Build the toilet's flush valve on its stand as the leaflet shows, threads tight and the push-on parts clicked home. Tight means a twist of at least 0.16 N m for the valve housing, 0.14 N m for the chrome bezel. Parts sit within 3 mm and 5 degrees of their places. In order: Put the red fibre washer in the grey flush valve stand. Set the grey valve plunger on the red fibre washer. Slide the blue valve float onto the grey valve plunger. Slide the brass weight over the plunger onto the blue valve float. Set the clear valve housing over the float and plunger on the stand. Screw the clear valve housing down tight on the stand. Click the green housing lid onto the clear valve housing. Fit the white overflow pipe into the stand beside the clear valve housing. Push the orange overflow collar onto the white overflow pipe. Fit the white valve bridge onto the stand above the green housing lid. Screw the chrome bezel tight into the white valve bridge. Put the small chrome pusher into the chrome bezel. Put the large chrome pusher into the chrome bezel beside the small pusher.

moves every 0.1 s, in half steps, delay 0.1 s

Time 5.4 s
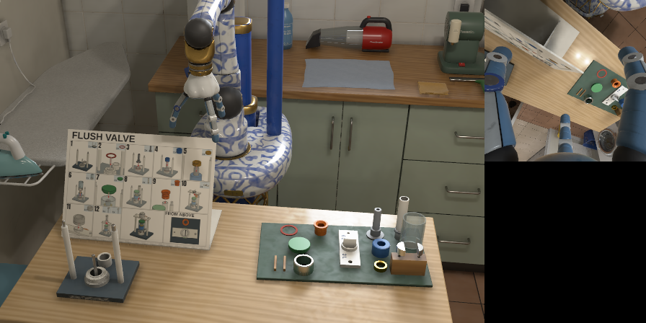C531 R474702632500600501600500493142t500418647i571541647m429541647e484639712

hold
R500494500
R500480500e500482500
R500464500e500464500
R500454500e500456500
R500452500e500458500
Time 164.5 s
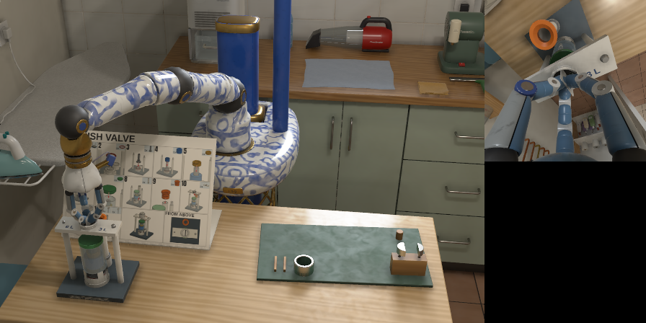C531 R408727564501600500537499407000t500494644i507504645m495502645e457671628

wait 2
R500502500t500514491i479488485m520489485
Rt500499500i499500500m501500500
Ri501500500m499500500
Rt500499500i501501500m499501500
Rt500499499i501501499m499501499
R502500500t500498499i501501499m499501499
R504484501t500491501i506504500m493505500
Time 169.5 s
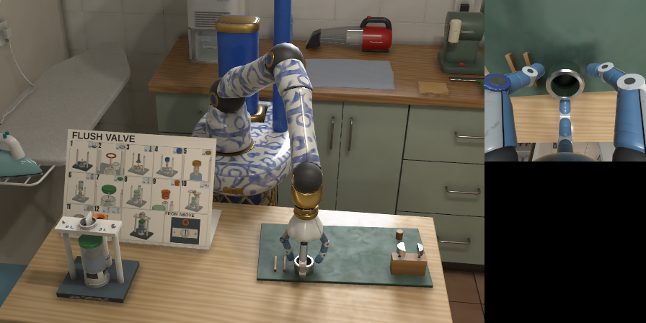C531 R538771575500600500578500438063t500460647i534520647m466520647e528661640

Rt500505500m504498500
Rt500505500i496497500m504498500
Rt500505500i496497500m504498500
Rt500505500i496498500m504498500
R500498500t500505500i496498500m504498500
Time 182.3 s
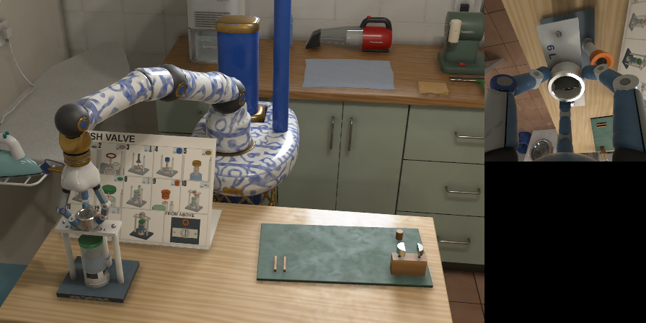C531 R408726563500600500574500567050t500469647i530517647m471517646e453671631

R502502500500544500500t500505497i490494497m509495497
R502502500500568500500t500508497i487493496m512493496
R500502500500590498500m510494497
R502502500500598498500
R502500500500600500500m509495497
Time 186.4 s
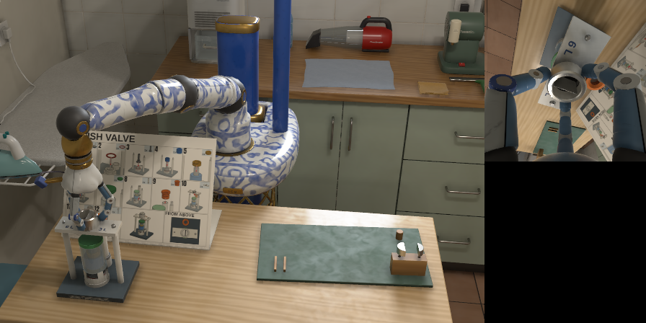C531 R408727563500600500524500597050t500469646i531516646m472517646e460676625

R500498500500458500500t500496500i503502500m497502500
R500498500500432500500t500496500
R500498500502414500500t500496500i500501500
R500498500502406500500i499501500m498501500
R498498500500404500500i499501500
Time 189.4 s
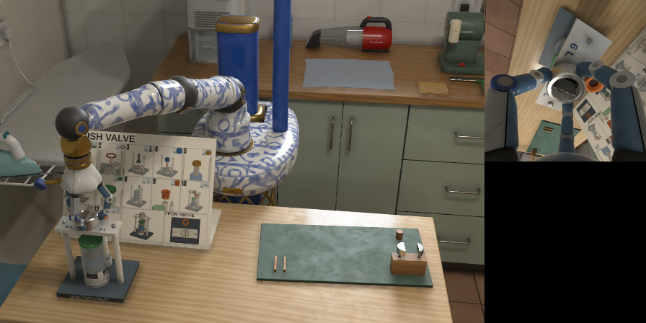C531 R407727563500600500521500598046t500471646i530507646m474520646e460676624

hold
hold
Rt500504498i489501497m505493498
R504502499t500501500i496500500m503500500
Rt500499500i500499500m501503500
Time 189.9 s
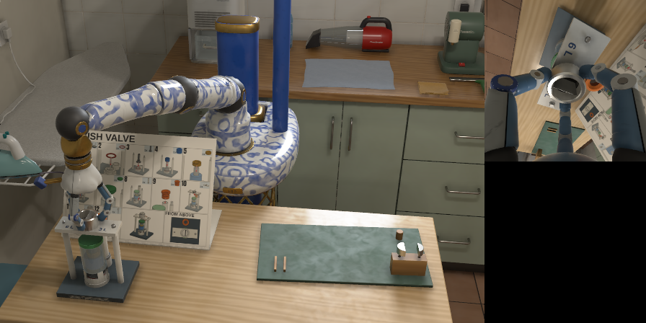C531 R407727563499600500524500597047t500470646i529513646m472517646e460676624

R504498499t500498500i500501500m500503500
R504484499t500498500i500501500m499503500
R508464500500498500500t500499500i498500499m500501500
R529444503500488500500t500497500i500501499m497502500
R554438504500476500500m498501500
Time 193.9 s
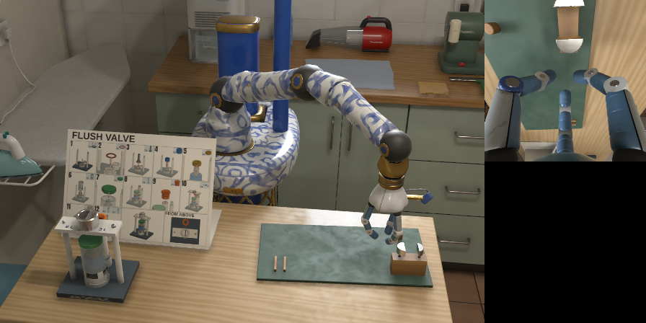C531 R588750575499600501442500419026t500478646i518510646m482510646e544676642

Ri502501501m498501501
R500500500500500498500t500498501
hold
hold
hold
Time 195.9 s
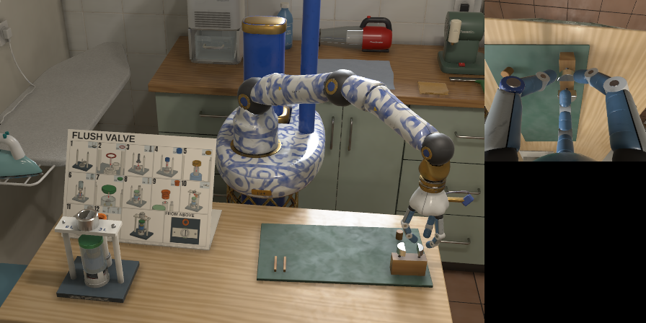C531 R611751572500600500444500417027t500478646i519511646m481511646e566678639

hold
R499512496
R499522494
R499526496
R500522498
R500512500
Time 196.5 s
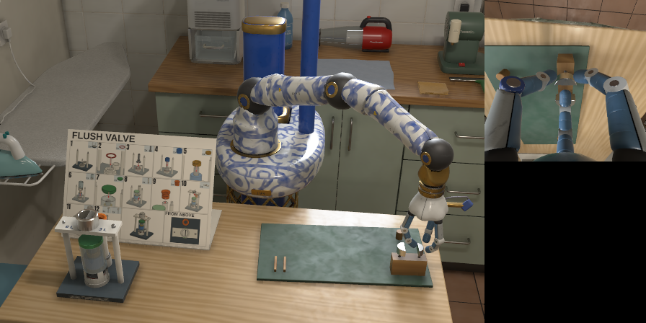C531 R611755571500600501444500417027t500478646i519511646m481511646e566681638

R500504500
hold
hold
R498500500t500505500i496498500m503498500
R498502500
Rt500505500i496498500m504498500
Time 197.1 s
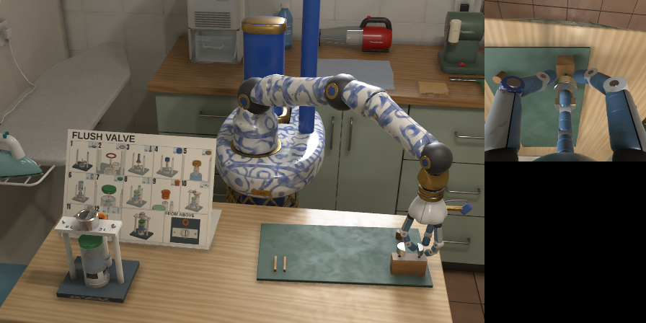C531 R611757571500600500444500417026t500479647i518511646m482511646e566681638

Rt500505500i496498500m504498500
Rt500505500i496498500m504498500
Rt500505500i496497500m504498500
Rt500502499i498498499m502498499
Rt500506496i492495495m509494495
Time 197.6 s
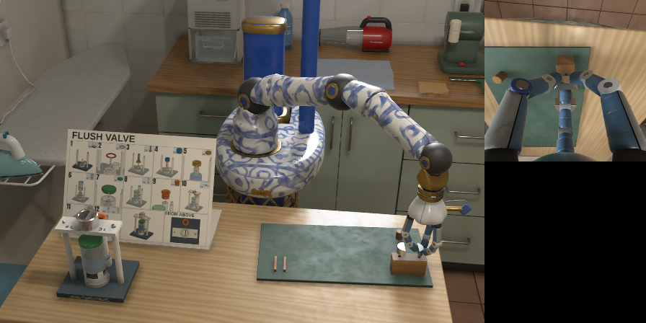C531 R611757571500600500444500417015t500486647i513508647m486509647e566681638

Rt500511494i486492491m515491491
R500494500t500512494i484492491m516490490
R500480500i485494491
R500466500i486494492
R498454500
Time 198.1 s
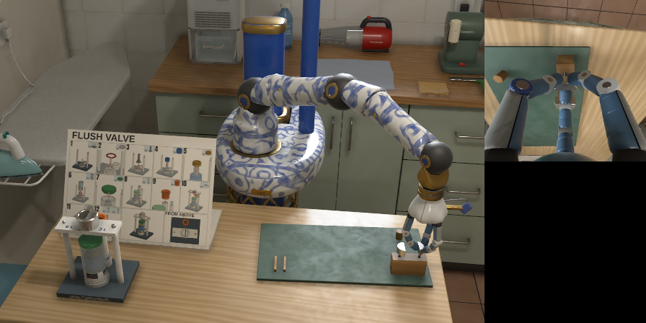C531 R611755571500600500444500417011t500488646i512506645m487508646e566681638

R498448500
R498442500
R492438500
R465436498i486495492
R438438495
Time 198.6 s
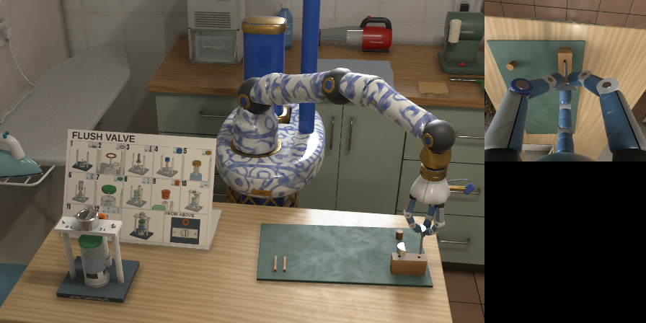C531 R610741571500600500444500417011t500488646i511506645m487508646e564677638

R413452492500502500500
R399468491
R392476490
R392478490500502502500
R392478490i485496492m516490490
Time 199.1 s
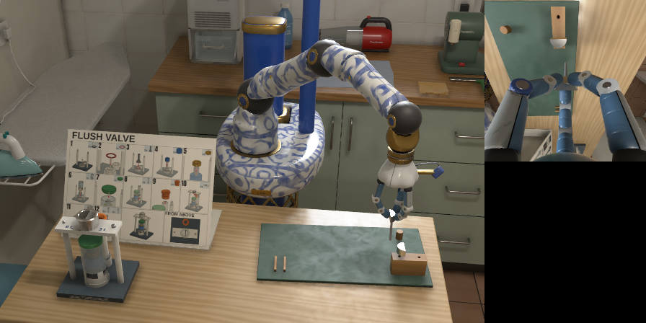C531 R587729569501600500443500417011t500488646i511506645m487508646e553658643

R393478492500502502500
R393478492
R395478491e463474507
R394478489500502502500e464480505
R394476489e462482501
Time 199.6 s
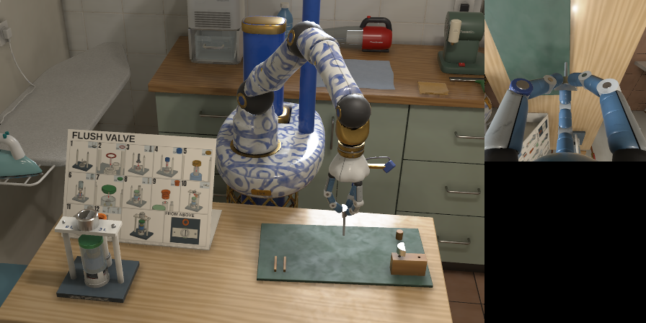C531 R558724567500600500443500418011t500488646i511506645m487508646e541647645

R390478490e459484498
R393478492500502500500e461486497
R395478491
R393478492500502502500
R393478492i486496493
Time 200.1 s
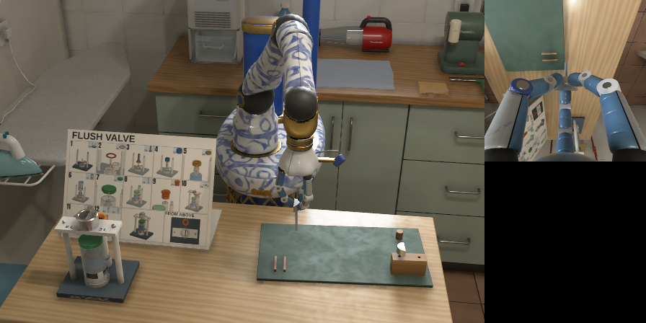C531 R529718564501600499441500419011t500488646i511506645m487508646e530643645

R395478491
R395478491500502500500
R395480491
R393480492500502502500
R393478492
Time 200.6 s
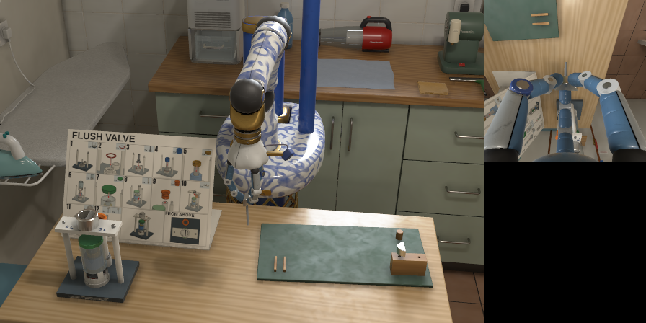C531 R501712562501600500440500420011t500488646i511507645m487508646e518644641

R395478491500502502500
R395480493
R395480493
R395480491500502500500
R401480492
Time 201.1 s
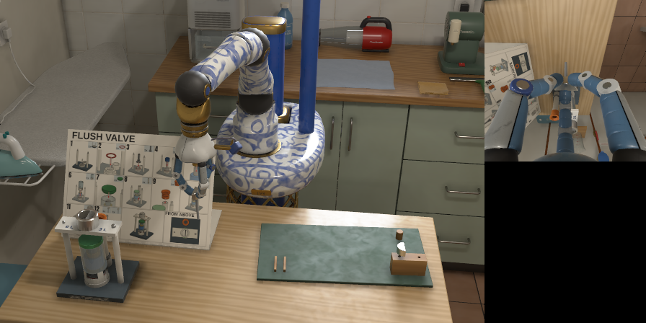C531 R472706560500600500439500421011t500488646i511507645m487508646e504650634

R409484493
R432488494t499510495i486497493
R455492496498500502500
R479496498
hold
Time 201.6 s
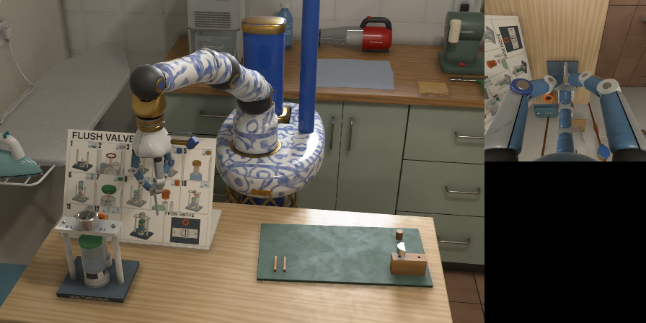C531 R450702558500600500438500421011t500488646i511507645m486508646e487662627

hold
hold
hold
B500497500
B500489500
Rt499509495i487497494m517490489 B500477500
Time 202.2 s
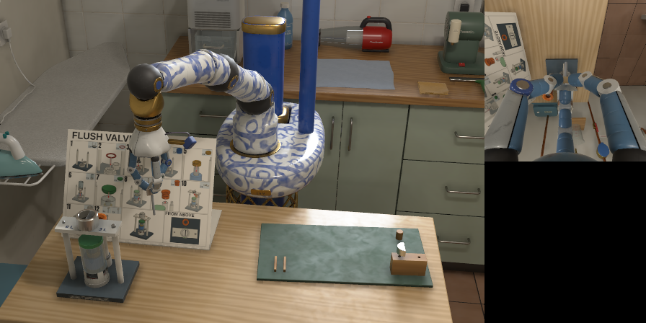C531 R449702558499600499438499421011t500488646i511507645m486508646e486662627

B500465500
B500457500
B501452500
B501451500
B500454500
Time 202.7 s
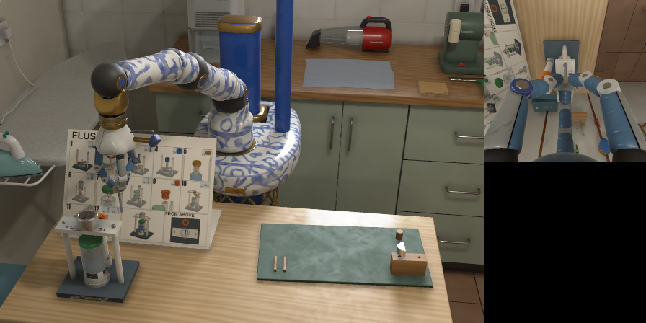C531 R428702561500600499438499421011t500488645i511507646m486508646e467662630

B500460500
B500469500
B500480500
hold
hold
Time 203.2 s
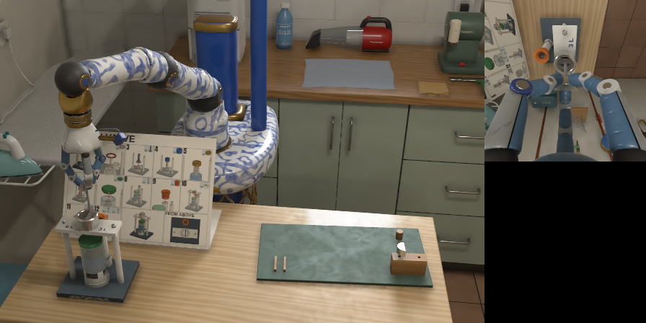C531 R411702563500600499438499421011t500488645i511507646m486508646e448662632

hold
hold
R498512500500496502500t499509496m518490489
R502526500501492504500t499509496
R504534499501494504500t499509496
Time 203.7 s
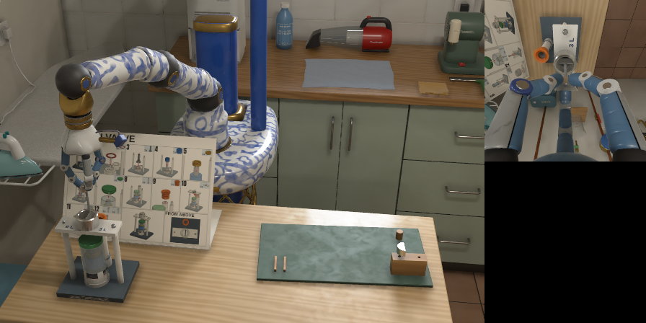C531 R411704563499600500440499420011t500488646i511507646m487508646e449662632

R500538502t499509496
R498534500t499509496
R498526500t499509496
R500520500t499509496i487497494
R502514500t499509495
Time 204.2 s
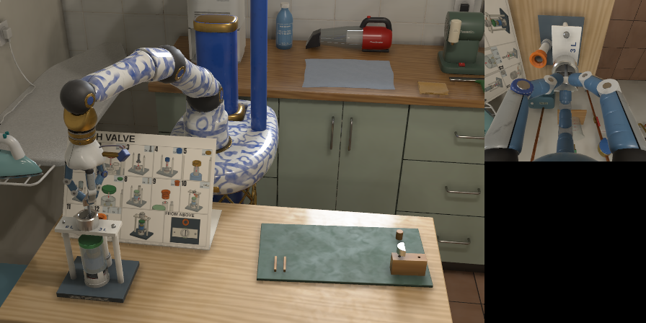C531 R411713563498600500441499419011t500488646i511507646m487508646e453659633

R500510500t499508495
Rt499508495
Rt499508496
Rt499508496m518490489
R500506500t499508496i488497494
R500498500t499508496
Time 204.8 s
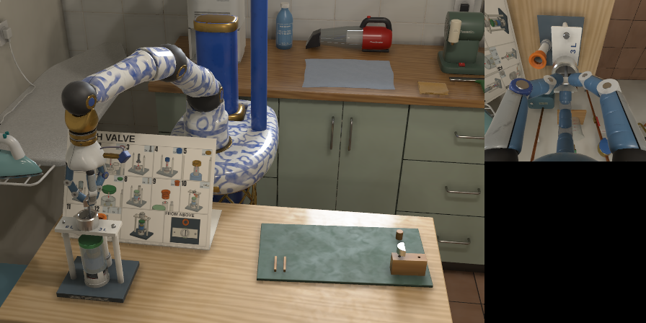C531 R411713563497600499441498419011t500488645i511507645m487508646e453658634

R500490498t499508496
R500480500t499508496
R500474502t498508496
R500474500t498508496
R500480500t498508496
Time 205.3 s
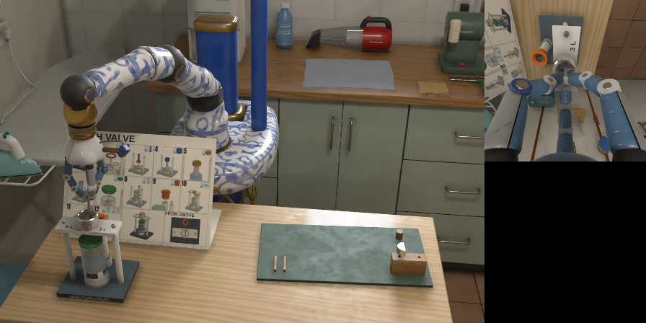C531 R411709563497600500441498419011t500488645i511507646m487508646e452659634

R500488500t498508496
Rt498508496
Rt498508496
Rt498508496
R500502502t498508496
R502512502t498508496
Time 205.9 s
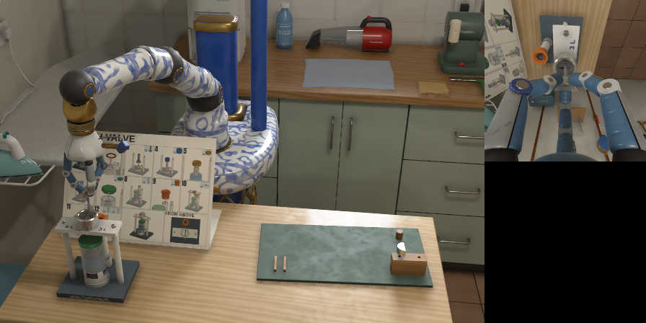C531 R411707563498600500441498419011t500488645i511507646m487508646e451660633

R502522502500502498500t498508496
R500526500t498508496
R500524500t498508496
R500520500t499508496
R500514500t499508496i487498494
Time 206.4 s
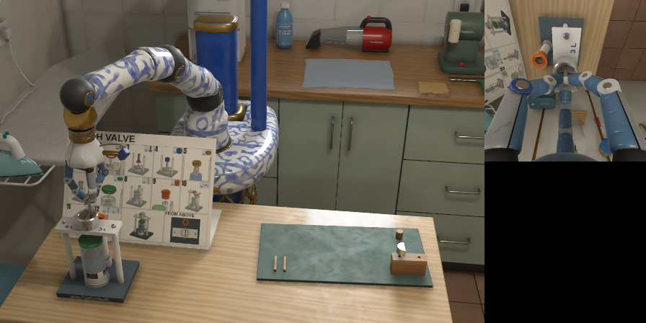C531 R412712563499600500441499420011t500488645i511507646m487508646e453659634

R500508500t499508496
Rt499508496
Rt499508496m518490488
Rt499508496
R500502500t499508496
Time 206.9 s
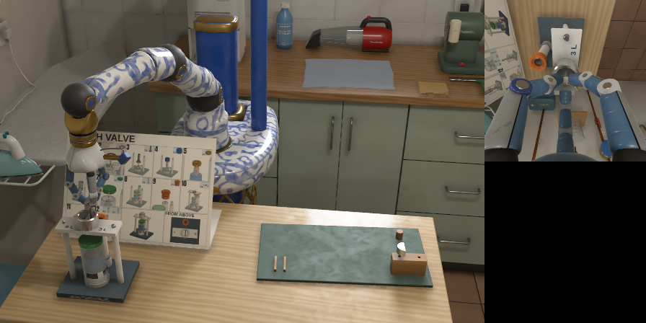C531 R412714563498600500441499420011t500488645i511507646m487508646e453658634

R502512502t499508496
R502522502t499508496
R500524500t499508496
R498524500t499508496
R498520500t499508496
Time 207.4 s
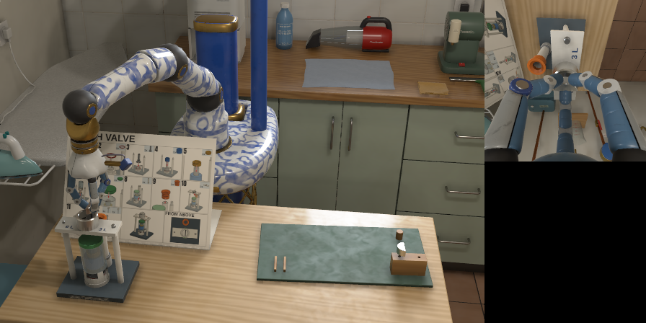C531 R412718563498600500441499420011t500488645i511507646m487508645e454658634

R500514500t499508496
R500506500t499508496
Rt499508496
Rt499508496
Rt499508496
R500500500t499506497i490498496m514492492
Rt500502499i497499499m505497498
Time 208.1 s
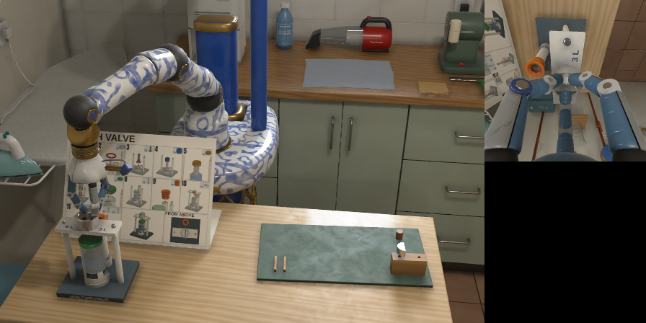C531 R412721563498600500441499420011t500488645i511507646m487508646e455658634

R500502500t500499500i501500500m499500500
Rt500499500i501501500m499500500
Rt500498500i501501500m499501500
Rt500498500i502502500m499501500
R500496500t500493500i505503500m496503500
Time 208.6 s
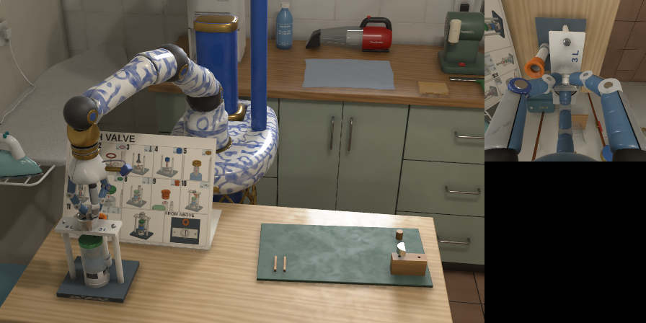C531 R412722563498600500441499420016t500486646i513508646m484509646e455658633

R502482502t500493500i506503500m495503500
R511468502m497502500
R537464503498506500500t500497501m499500500
R566470506500512500500t500497501i502501501m499500500
R591492507500516500500
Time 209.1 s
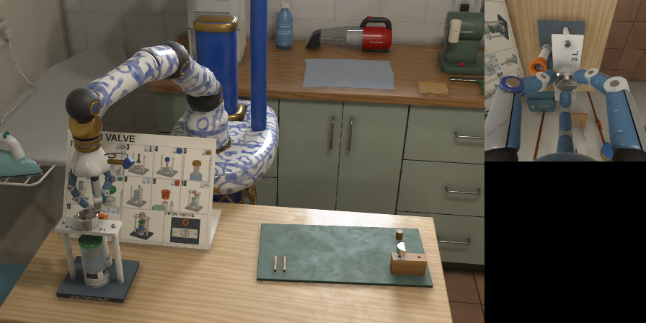C531 R415716564498600499439498421028t500478646i519511646m480512646e457656635

R601514508500518498500i502501500
R603522507500520498500
R603524509500520498500t500499500m499500500e563480519
R605524509500518498500
R605524509502518498500t500499500i501500500m499501500
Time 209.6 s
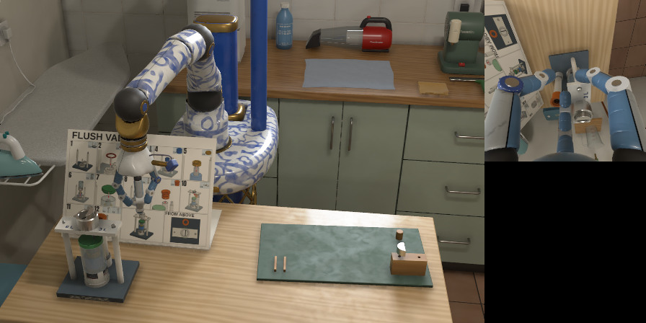C531 R442719566498600499427498432032t500476647i521512646m479512646e473647641

R603524507502518500500
R603524507500520500500t500499500m499501500
R605524509500520498500i501501500
R605524509500518498500t500499500
R605524507500518498500
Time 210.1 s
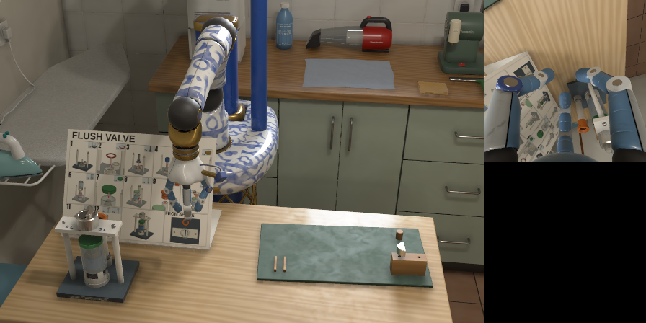C531 R470726568498600500416499446035t500475647i522512646m478513646e486645646

R605524507500518498500t500499500i501501500m499500500
R603524509500518498500i501500500
R603524509500518498500t500499500i501500500
R603526509500518498500m499501500
R605526509500518498500t500499500i501501500
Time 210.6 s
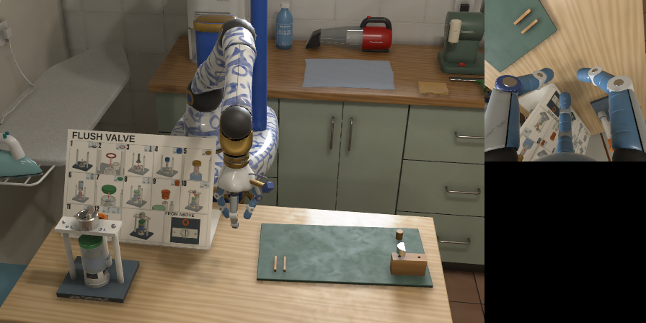C531 R496732570499600500408499460037t500474647i523513646m477513646e498647648

R605524509500518498500
R605524509500518498500t500499500
R605526509500518498500m499500500
R603526509500518498500t500499500i501500500e553538500
R603524509500518498500
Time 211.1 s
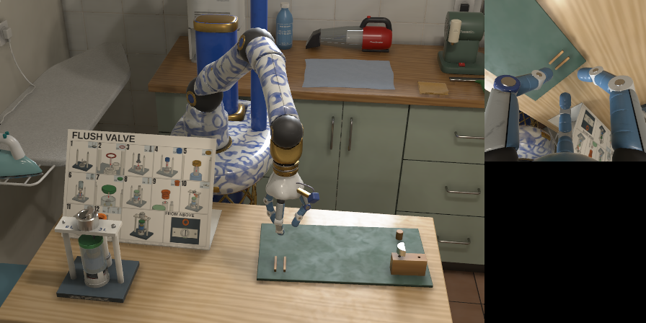C531 R527740572499600500402499478039t500472647i524514646m476514647e511654649

R605524509500518498500t500499500m499501500
R605526509500518498500
R603526509500518498500i501501500
R598524510500518498500
R589522510500516498500
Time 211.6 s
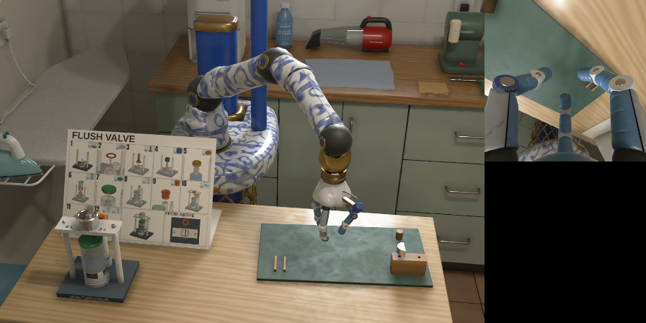C531 R555746574499600500400499496042t500471647i525514646m475515647e524668647

R569516508500512498500
R543512504500508498500
R520506500
hold
R500498500
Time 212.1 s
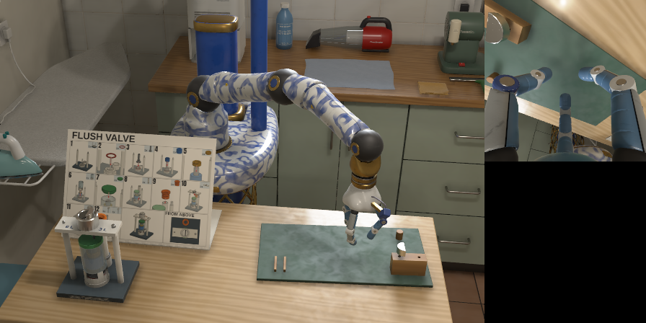C531 R571751576500600500400500506042t500471647i525515647m475515647e529680644

hold
hold
B500505500
B500515500
B500524500
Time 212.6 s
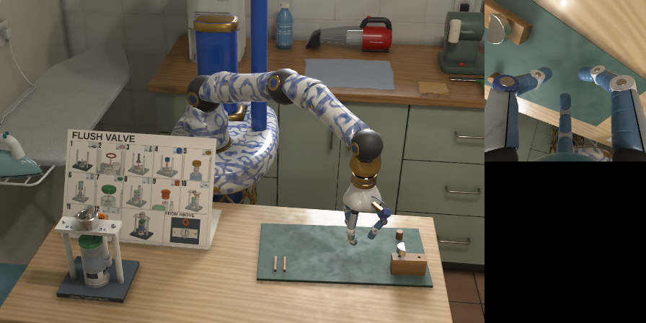C531 R572750576500600500400500506042t500471647i525515647m475515647e529680644

B500531500
B500536500
B500537500
B500535500
B500530499
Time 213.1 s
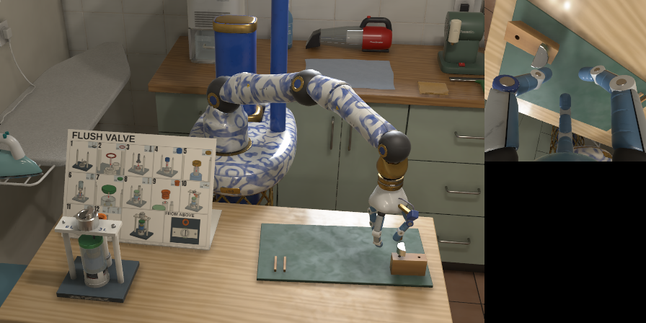C531 R589750573500600500400500506042t500471647i525515647m475515647e546680642

B500522499
B500512500
hold
hold
hold
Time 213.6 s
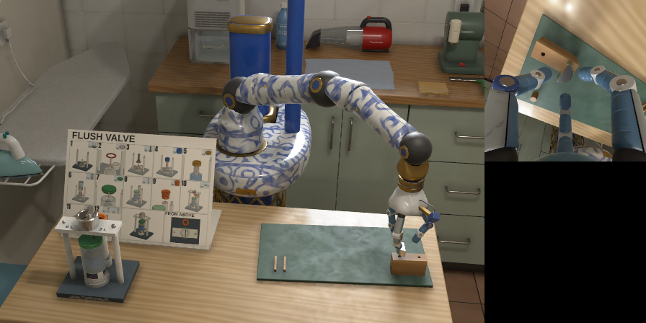C531 R598750572500600500400500506042t500471647i525515647m475515647e556680641

hold
hold
R500502500
R500514500
R502526500500502500500
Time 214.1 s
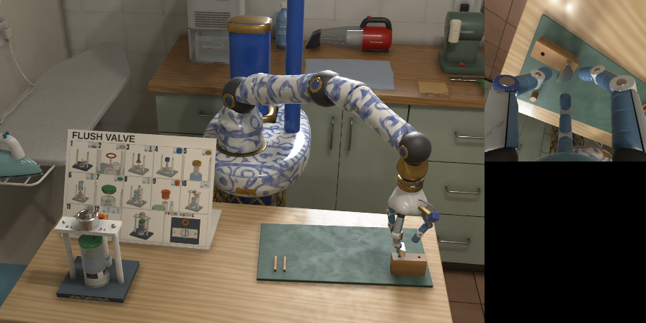C531 R598751572500600500400500506042t500471647i525515647m475515647e556680641

R502528500
R500526500
R500516500
R500504500
hold
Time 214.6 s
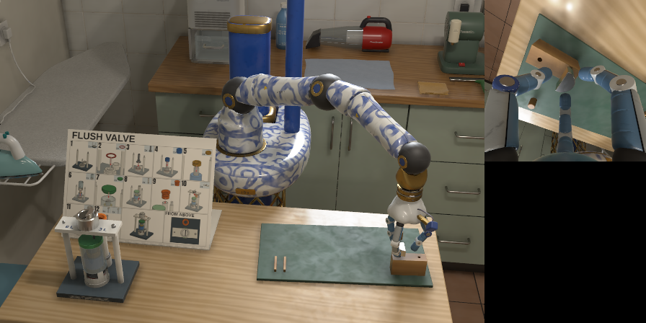C531 R598757572500600500400500507042t500471647i525515647m475515647e556682640

hold
R502500500t500503500i498499500m502499500
R502502498t500505500i496498500m504497500
Rt500505500
Rt500505500i496497500m504497500
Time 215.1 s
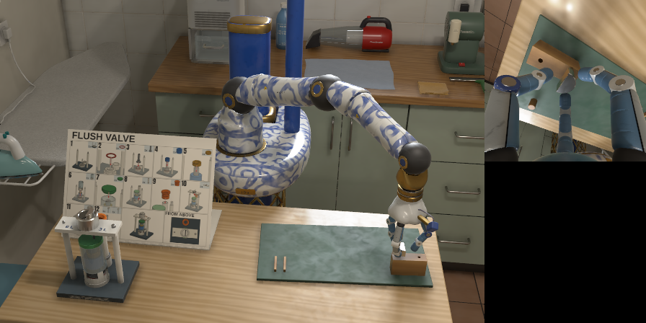C531 R599757572500600500400500507038t500474647i524514647m476514647e556683640

Rt500505500i496497500m504498500
Rt500505500i496497500m505498500
Rt500505500i496498500m505498500
Rt500505500i500501500m500500499
Rt500505500i500500499m500500499
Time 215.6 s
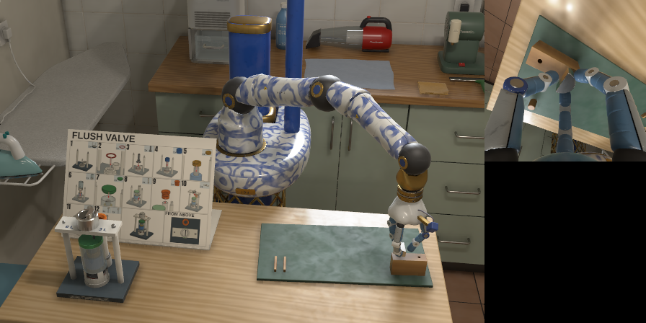C531 R599757572500600500400500507026t500482647i520511647m481511647e556683640

R502500500t500505500
Rt500505500
Rt500505500
Rt500502499i497498499m503498499
Rt500506496i490494496m510494496
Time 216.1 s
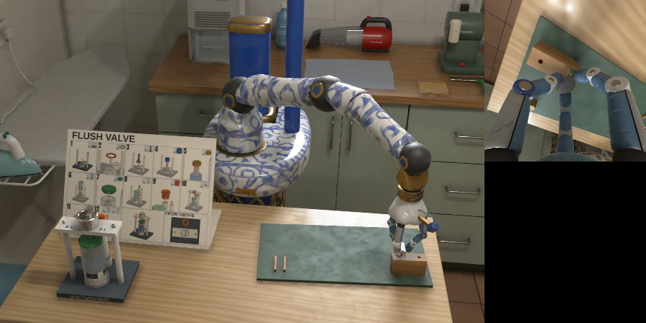C531 R599757572500600500400500507023t500489647i520512647m480512647e556683640

R498498500t500511493i484491492m516490492
R500494500t500512493i484490491m517490491
R500480500i485491492
R500464500
R498452502m515491492
R496450501
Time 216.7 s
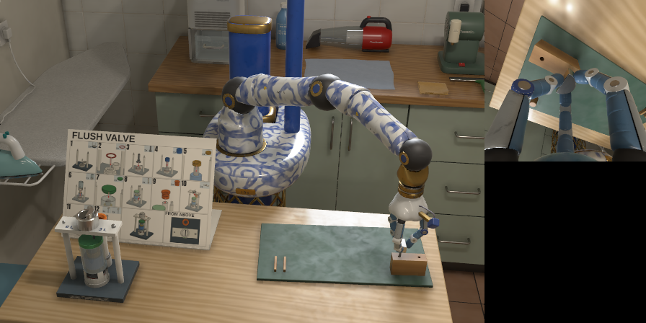C531 R599753571500600500400500507019t500489646i518511646m482511646e556682640

R479454498
R457462496
R428468495500502500500
R405468491
R393468492500502502500
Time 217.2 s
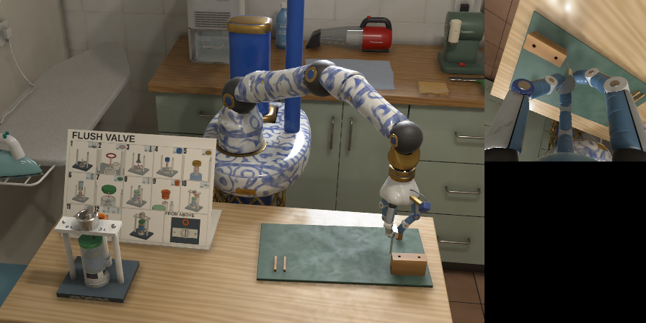C531 R590742571501600500400501508019t500489646i518511646m482511646e552671643

R390470490
R390470490500502502500
R390468490
R393468492500502502500
R393470492e462470505
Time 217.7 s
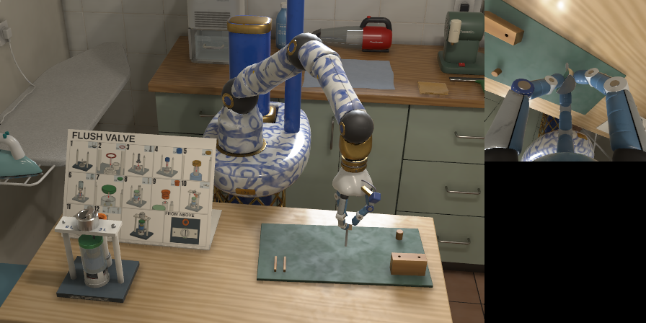C531 R561734569501600500400501509019t500489646i518511646m482511646e540655646

R391470492500502502500e464474501
R391470492
R391468492
R392468490500502502500
R395470491
